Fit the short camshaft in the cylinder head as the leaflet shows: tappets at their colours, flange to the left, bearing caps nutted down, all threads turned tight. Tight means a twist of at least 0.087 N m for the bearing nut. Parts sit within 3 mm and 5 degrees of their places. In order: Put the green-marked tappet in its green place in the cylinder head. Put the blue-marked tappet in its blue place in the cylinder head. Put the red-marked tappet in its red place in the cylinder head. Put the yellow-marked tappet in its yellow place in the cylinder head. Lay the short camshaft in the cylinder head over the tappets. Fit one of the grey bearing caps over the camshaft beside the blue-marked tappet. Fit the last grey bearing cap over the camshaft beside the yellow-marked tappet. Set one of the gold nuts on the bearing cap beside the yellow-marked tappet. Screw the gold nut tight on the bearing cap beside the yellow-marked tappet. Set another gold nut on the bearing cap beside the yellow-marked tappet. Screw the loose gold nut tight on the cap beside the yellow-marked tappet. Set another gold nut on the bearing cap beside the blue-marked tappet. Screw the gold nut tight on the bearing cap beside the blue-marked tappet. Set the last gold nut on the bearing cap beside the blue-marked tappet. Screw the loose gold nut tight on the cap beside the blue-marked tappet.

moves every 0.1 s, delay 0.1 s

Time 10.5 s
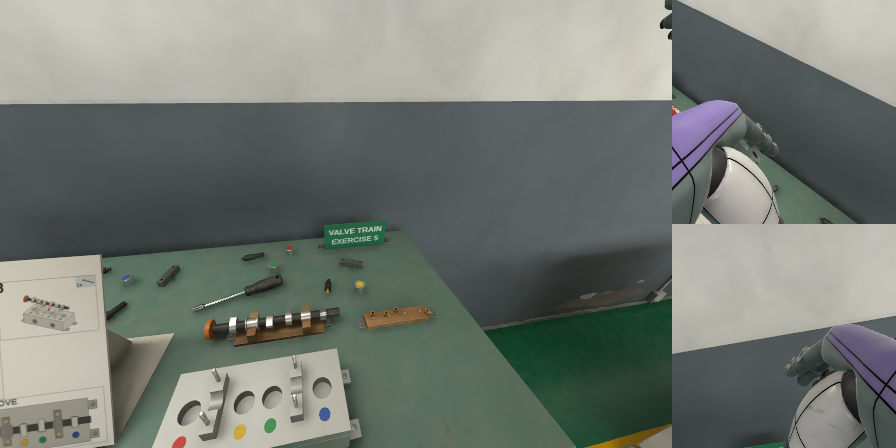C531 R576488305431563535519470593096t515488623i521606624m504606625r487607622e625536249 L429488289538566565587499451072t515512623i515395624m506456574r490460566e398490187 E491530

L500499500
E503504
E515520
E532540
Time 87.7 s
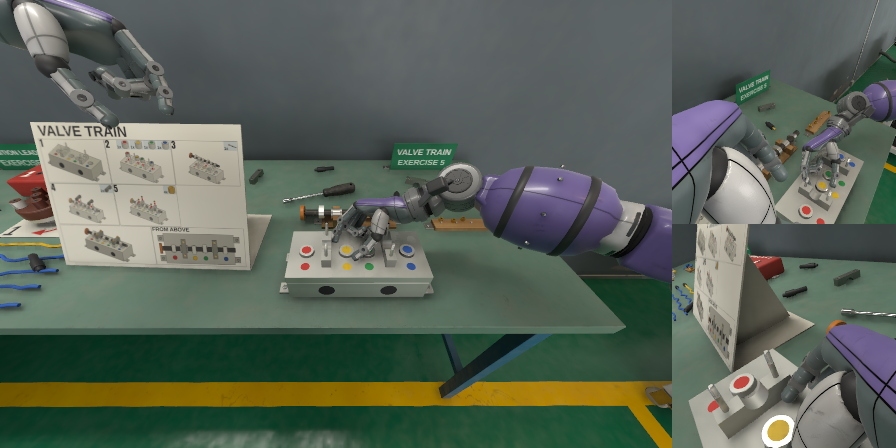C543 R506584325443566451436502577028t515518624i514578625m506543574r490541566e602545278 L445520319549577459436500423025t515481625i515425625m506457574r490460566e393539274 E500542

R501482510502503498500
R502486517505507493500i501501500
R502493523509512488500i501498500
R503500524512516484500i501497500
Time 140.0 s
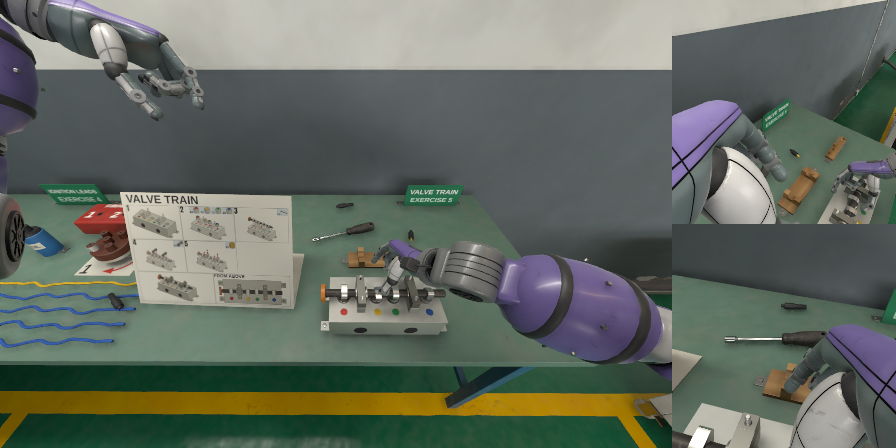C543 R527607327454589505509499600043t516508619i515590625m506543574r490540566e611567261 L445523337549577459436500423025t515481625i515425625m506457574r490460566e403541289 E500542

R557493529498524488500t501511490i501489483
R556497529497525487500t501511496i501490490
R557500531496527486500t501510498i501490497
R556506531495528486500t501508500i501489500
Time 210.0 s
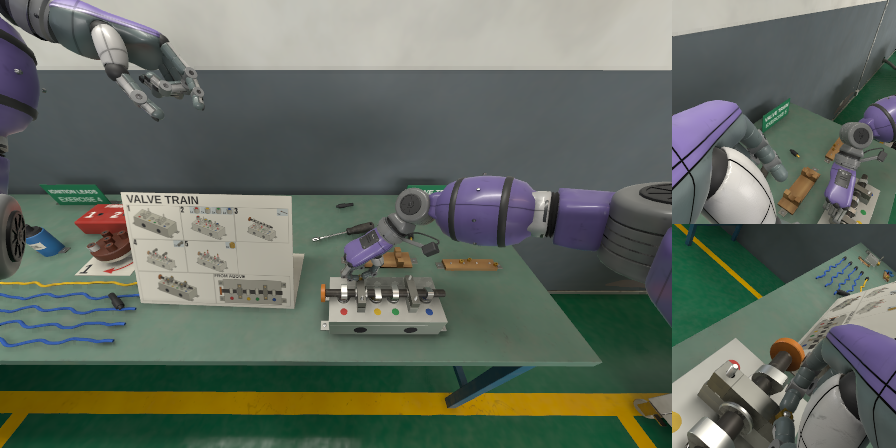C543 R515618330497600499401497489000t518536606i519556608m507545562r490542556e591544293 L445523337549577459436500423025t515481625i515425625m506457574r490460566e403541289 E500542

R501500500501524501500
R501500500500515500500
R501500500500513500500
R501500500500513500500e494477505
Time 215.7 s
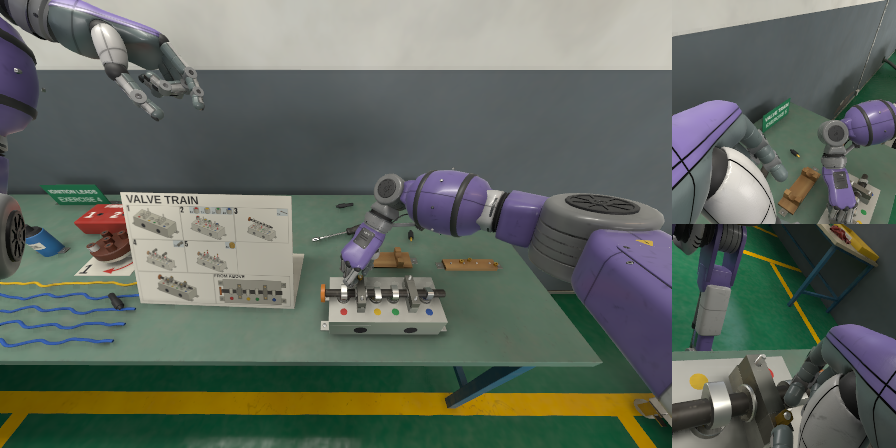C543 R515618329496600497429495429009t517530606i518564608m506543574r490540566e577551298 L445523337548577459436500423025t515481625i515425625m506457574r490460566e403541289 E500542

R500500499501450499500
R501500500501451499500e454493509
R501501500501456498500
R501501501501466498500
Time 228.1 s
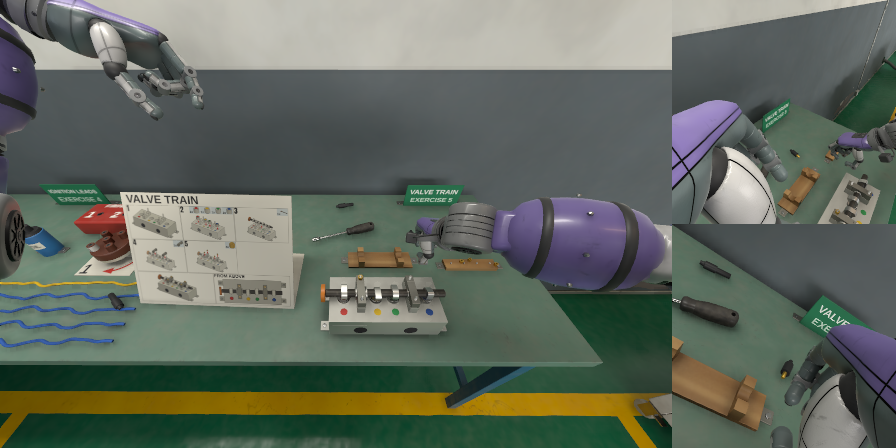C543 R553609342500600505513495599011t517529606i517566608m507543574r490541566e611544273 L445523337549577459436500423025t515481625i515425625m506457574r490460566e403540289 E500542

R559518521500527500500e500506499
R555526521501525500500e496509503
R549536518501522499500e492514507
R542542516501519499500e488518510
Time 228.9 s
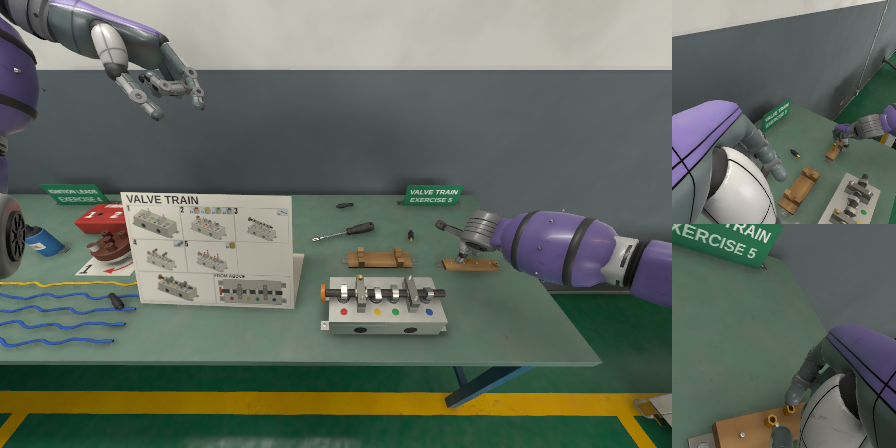C543 R595631357503600503569496572011t517529606i517566608m507543574r490541566e607553276 L445523337549577459436500423025t515481625i515425625m506457574r490460566e403541289 E500542

R506510503501500499500
hold
R500501500
hold
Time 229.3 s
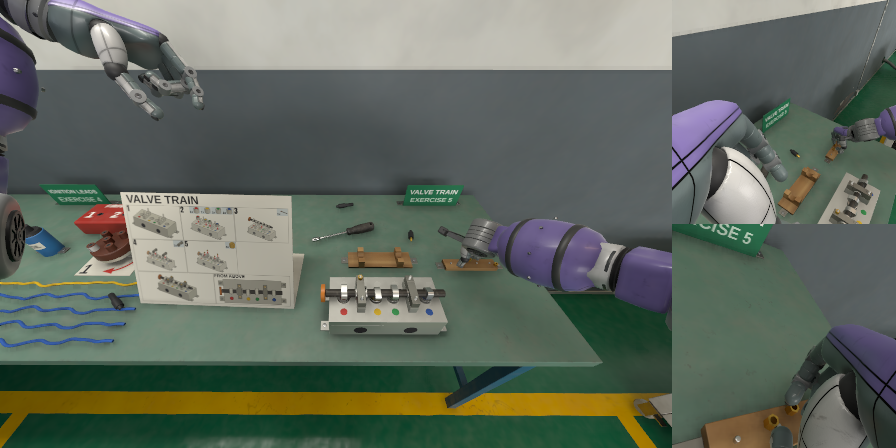C543 R599637358504600503570495571011t517529606i517566608m507543574r490541566e606555277 L445523337549577459436500423025t515481625i515425625m506457574r490460566e403541289 E500542

hold
R501503501
R502506502500499500500
R502510503
R502511503500499500500
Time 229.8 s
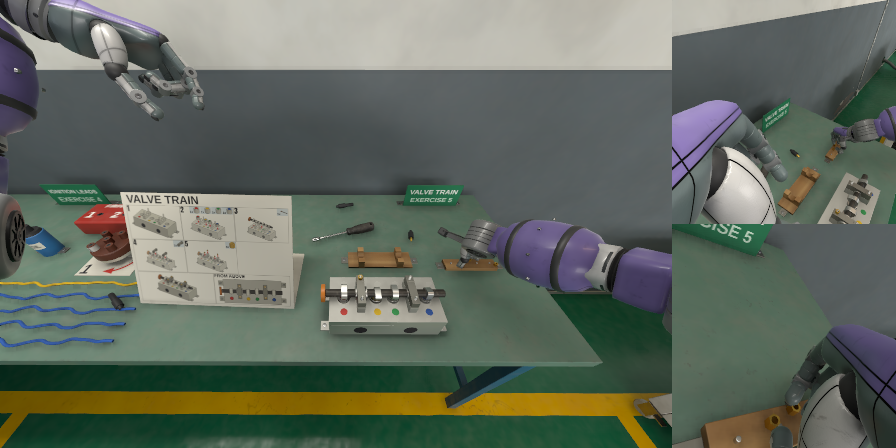C543 R599638359504600504570495571011t517529606i517566608m507543574r490541566e605556277 L445523337549577459436500423025t515481625i515425625m506457574r490460566e403541289 E500542

R502511502
R501509501
R500506501
hold
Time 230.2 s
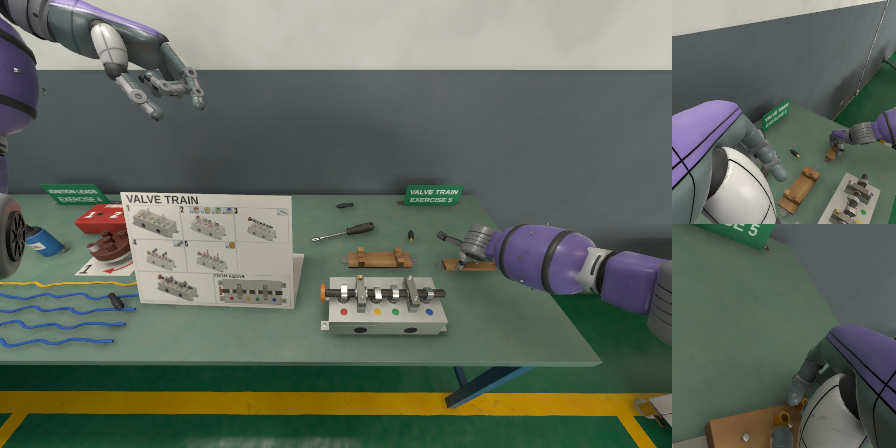C543 R600642360504600503569495572011t517529606i517566608m507543574r490541566e603558278 L445523337549577459436500423025t515481625i515425625m506457574r490460566e403541289 E500542

R500500500
hold
Rt500502500i500498500
Rt500505500i500495500
hold
Ri501495500
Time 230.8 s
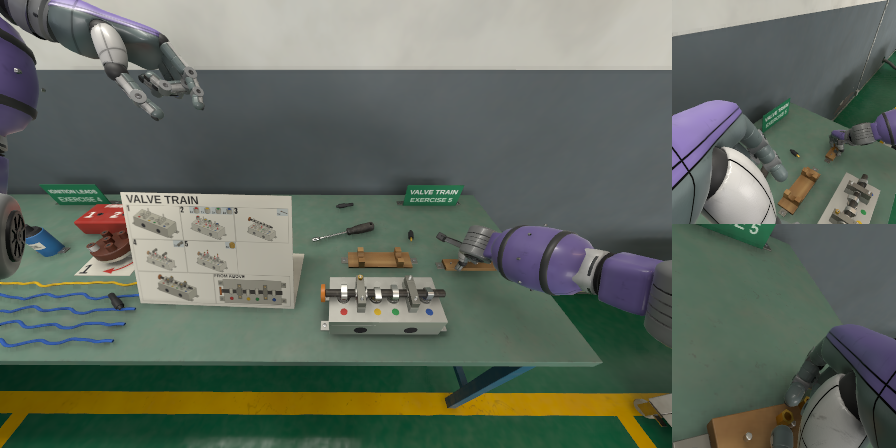C543 R600643360504600504569495572008t517530606i518564608m507543574r490541566e603558278 L445523337549577459436500423025t515481625i515425625m506457574r490460566e403541289 E500542

Ri501495500
Rt501501500i501495500
Rt500502500i500495500
Rt500503500i500495500
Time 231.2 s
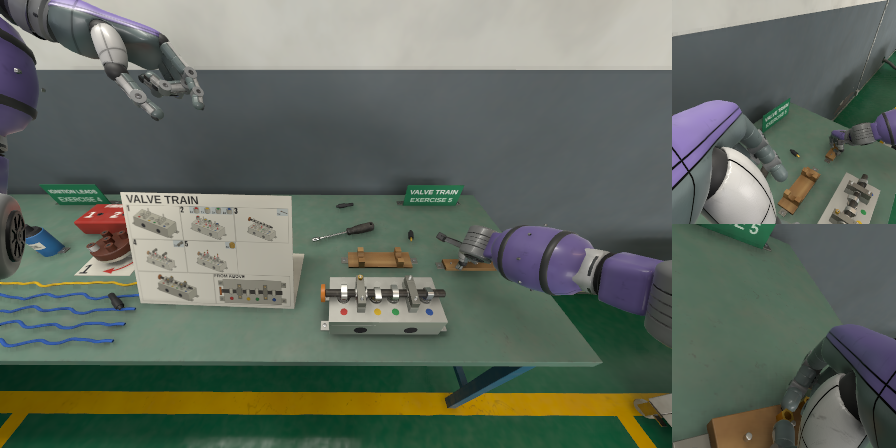C543 R600643360504600504569495572002t517534606i519558608m507543574r490541566e603558278 L445523337549577459436500423025t515481625i515425625m506457574r490460566e403541289 E500542

Rt500501499i500498498
Rt501504497i501496496m500500497r500500497
Rt501507496i501493495
Ri501494496m500500497r500500497
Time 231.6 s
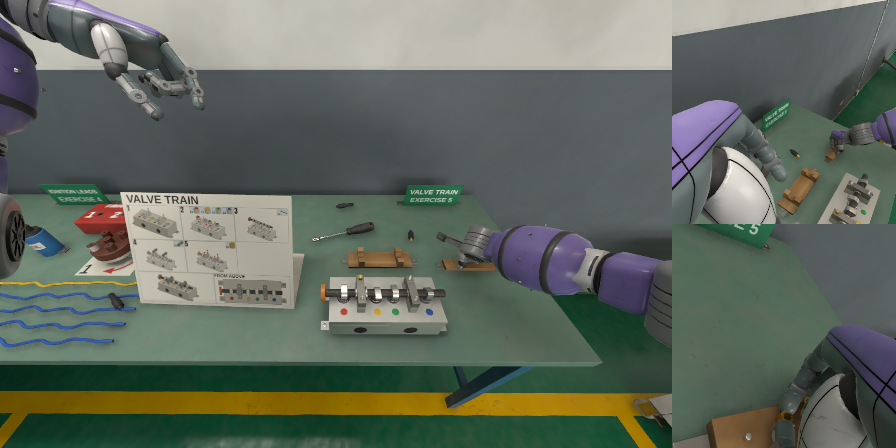C543 R600643360504600504569495572000t517534606i519556608m507543573r490541565e603558278 L445523337549577459436500423025t515481625i515425625m506457574r490460566e403541289 E500542

Rt501508497i502492497m500500497r500500497
Rm500500497
Rm500500497r500500497
Rm500500497r500500497
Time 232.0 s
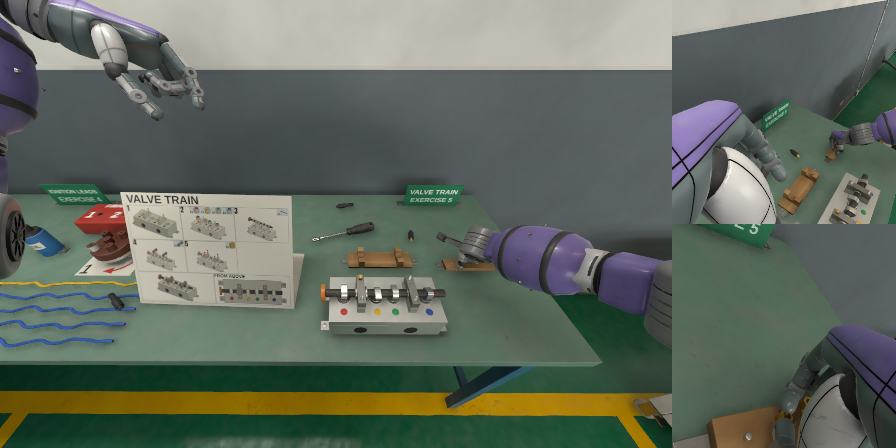C543 R600643360504600504569495572000t518535606i520555608m507544569r490541561e603558278 L445523337549577459436500423025t515481625i515425625m506457574r490460566e403541289 E500542

R500496500
R500491500i500493495m500500497r500501497
R498485499500499500500
R495482497500496500500
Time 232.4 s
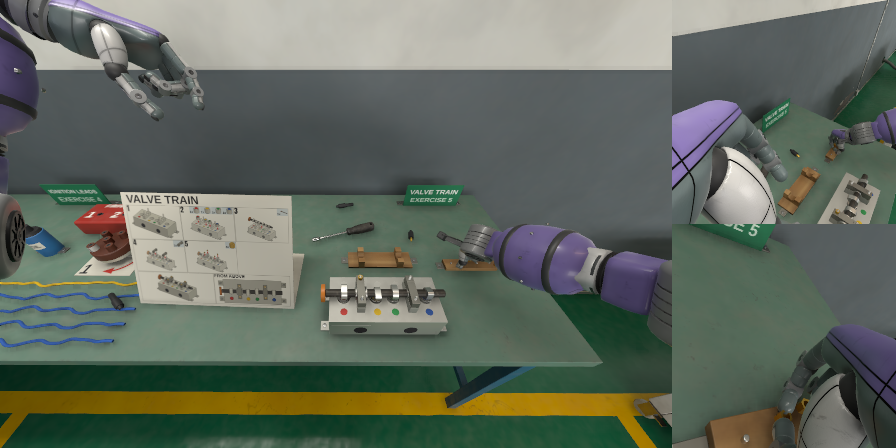C543 R600642360504600504569495572000t518535606i520555608m507544566r490541558e604558277 L445523337549577459436500423025t515481625i515425625m506457574r490460566e403541289 E500542

R486475493500489500500m500501498r500501499
R478467488500482500500e520478484
R473461486500475501500
R471462484499470501500
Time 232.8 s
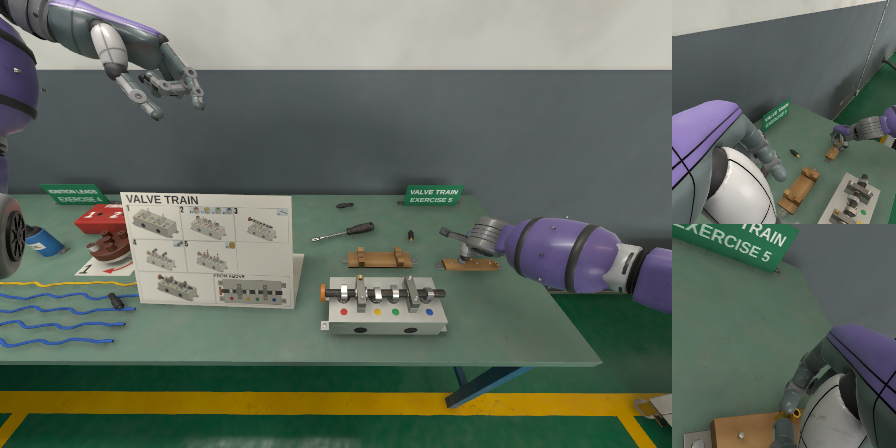C543 R595631357503600504558494581000t518535606i520555608m507544563r490542556e609552273 L445523337549577459436500423025t515481625i515425625m506457574r490460566e403541289 E500542

R470465484499468500500
R470470484500467500500
R469476484500467501500
R468481484500468501500
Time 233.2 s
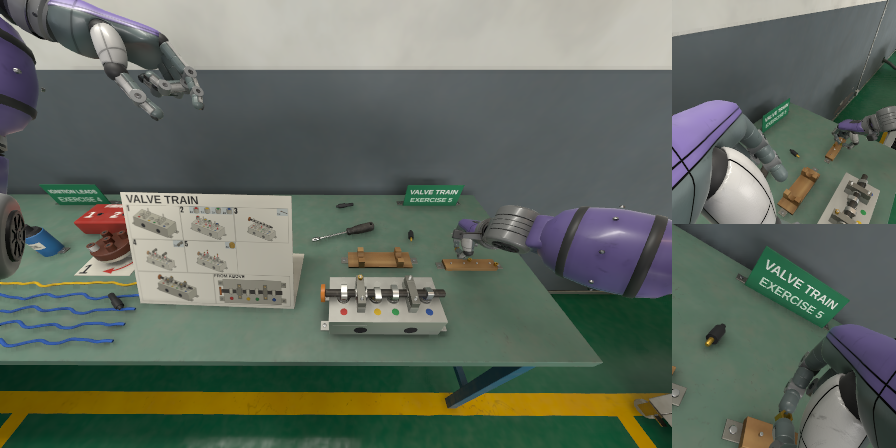C543 R584618352502600505525495597000t518535606i520555608m507545563r490543556e617544265 L445523337549577459436500423025t515481625i515425625m506457574r490460566e403541289 E500542

R468486483500468501500e505488493
R467489483499468500500
R468492483499468500500
R466495483500468501500
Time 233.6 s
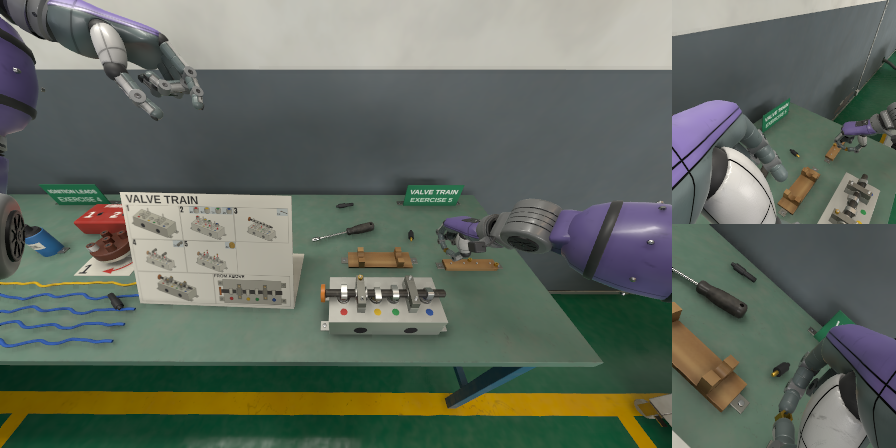C543 R570610344499600505475495597000t518535606i520555608m507545563r490543556e619539261 L445523337549577459436500423025t515481625i515425625m506457574r490460566e403541289 E500542

R467498483500468501500
R466499483500468500500
R465500482500467500500
R465501481499468500500
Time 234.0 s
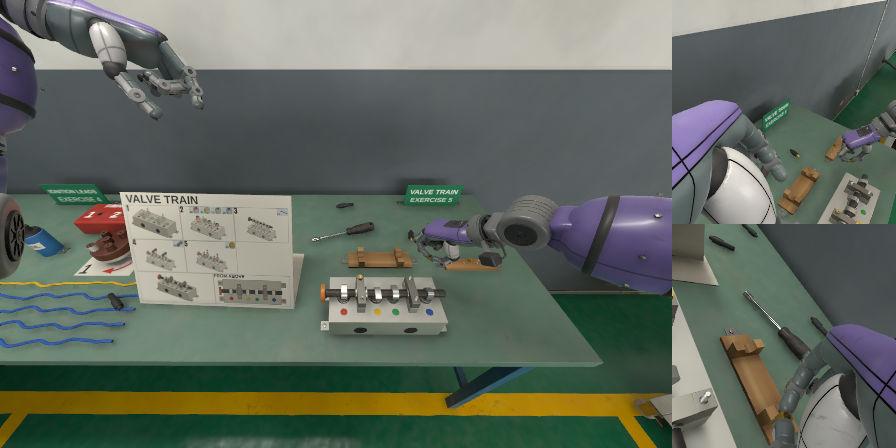C543 R556609337497600504435495575000t518535606i520555608m507545563r490543556e618538263 L445523337549577459436500423025t515481625i515425625m506457574r490460566e403540289 E500542

R463502480499468500500
R460502480500468500500
R457504478500469501500e483506524
R452506476500469501500e478506528
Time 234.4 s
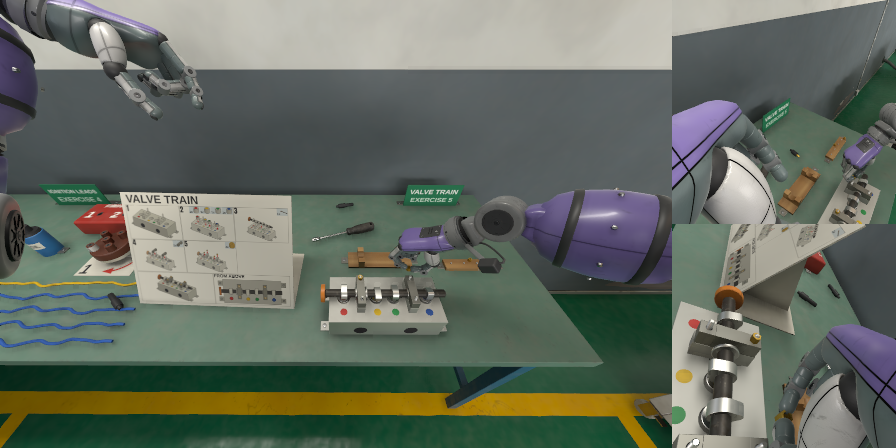C543 R541609329496600502408496540000t518535606i520555608m507545563r490543556e614540270 L445523337548577459436500423025t515481625i515425625m506457574r490460566e403540289 E500542

R452508474499474500500
R454509476500481500500
R465508481500490500500
R476506487
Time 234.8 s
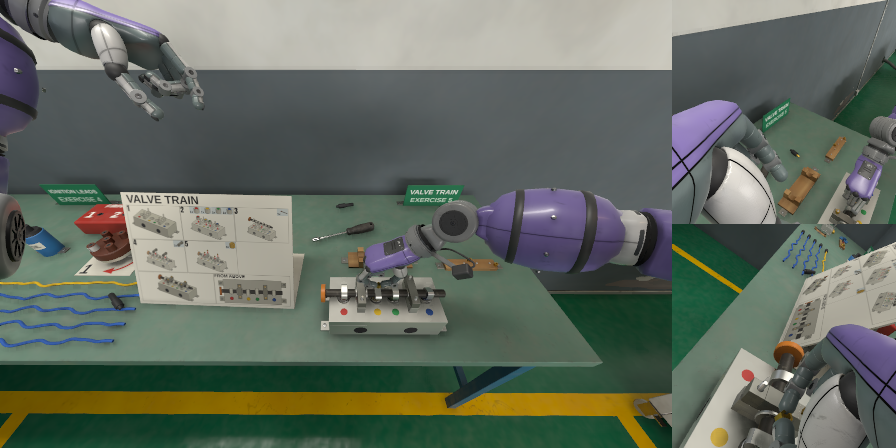C543 R524612320496600500400496507000t518535606i520555608m507545563r490543556e605543281 L445523337549577459436500423025t515481625i515425625m506457574r490460566e403541289 E500542

R489503494
R496501498
hold
hold
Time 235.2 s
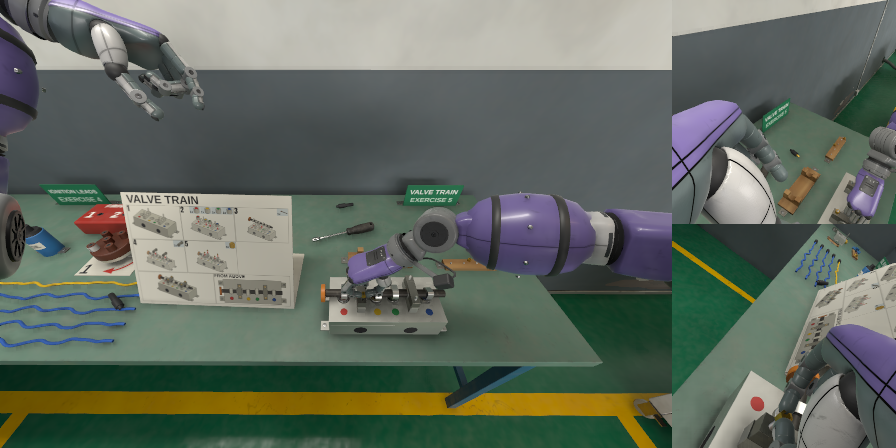C543 R515614316496600500400496501000t518535606i520555608m507545563r490543556e602544284 L445523337549577459436500423025t515481625i515425625m506457574r490460566e403541289 E500542

R500500500
hold
R500501500
R500502501
R500503501
R500503500
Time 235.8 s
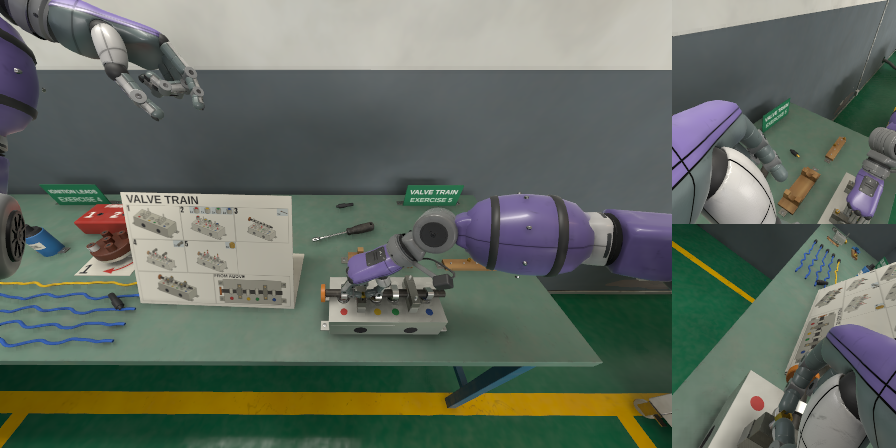C543 R515615316496600500400496501000t518535606i520555608m507545563r490543556e602544284 L445523337549577459436500423025t515481625i515425625m506457574r490460566e403541289 E500542

R500504500
R500504500
R500504500
R500504500
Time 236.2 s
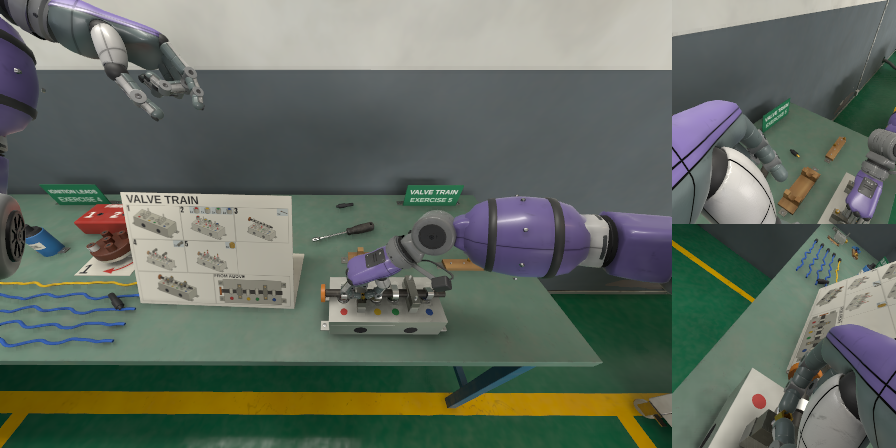C543 R515616316496600500400495501000t518535606i520555608m507545563r490543556e602545284 L445523337549577459436500423025t515481625i515425625m506457574r490460566e403541289 E500542

R500503500
hold
hold
R501501500500509500500t502508496i501492496r500501500
R501501500500519500500t502509495i501491495
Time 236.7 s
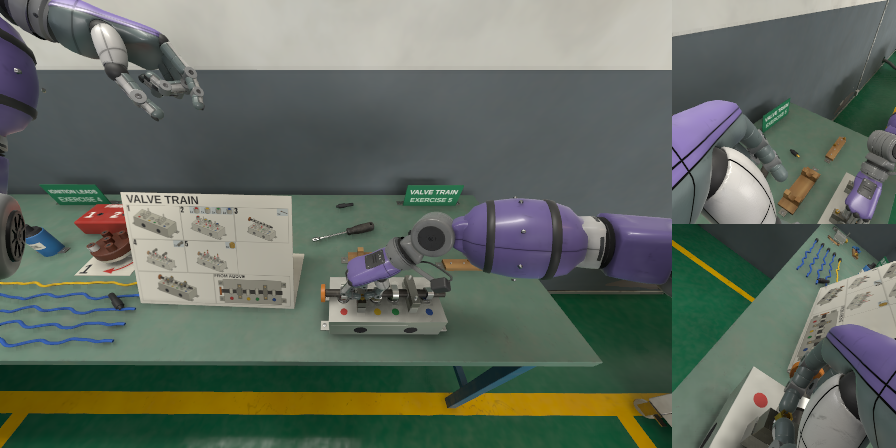C543 R515617316495600500400495501000t518535606i520555608m507545563r490543556e602546284 L445523337549577459436500423025t515481625i515425625m506457574r490460566e403541289 E500542

R501501499500527500500e509500491
R501501499499531500500e510516485
R501501499499536500500e509530482
R501501499500541500500
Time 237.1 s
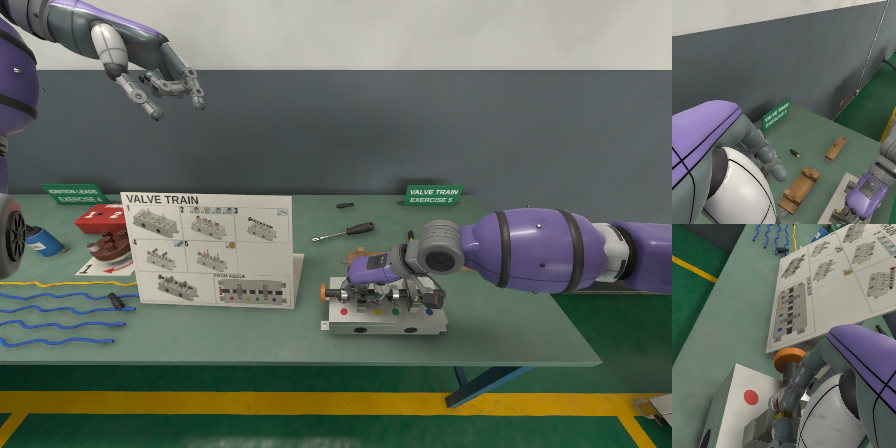C543 R515617316496600502406496533000t518535606i519555608m507545563r490543556e605547280 L445523337549577459436500423025t515481625i515425625m506457574r490460566e403541289 E500542

R501501499501545500500
R501500499501549500500
R501500499500551500500
R501500499500553500500
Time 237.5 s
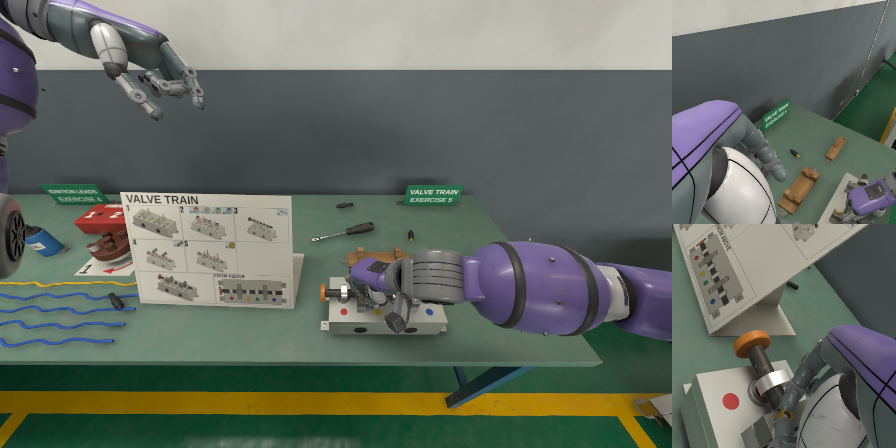C543 R516617316497600503435496576000t518535606i519556608m507545563r490543556e604560276 L445523337549577459436500423025t515481625i515425625m506457574r490460566e403541289 E500542

R500500499501552500500e458533517
R500500499501550499500
R500500499500546499500
R499500499499539500500e460510517
